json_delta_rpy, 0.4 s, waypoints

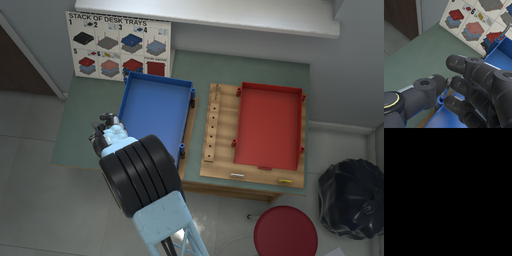R 665 548 262, 62 47 -63, 67 -74 11, 3, tips 0 -14 175, 30 6 177, 0 12 179, -30 6 177. Camera 283 157 1522, 33 7 -94, 21 -98 0

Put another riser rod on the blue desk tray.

{"arm": {"position": {"x": -3.0, "y": -1.3, "z": -28.2}, "grip": 0.00, "thumb": {"thumb_x": 0.0, "thumb_y": 6.2, "thumb_z": -2.7}, "index": {"index_x": 0.0, "index_y": 0.3, "index_z": 0.1}, "middle": {"middle_x": 0.0, "middle_y": -9.9, "middle_z": -3.9}, "ring": {"ring_x": 0.0, "ring_y": 0.3, "ring_z": 0.1}}}
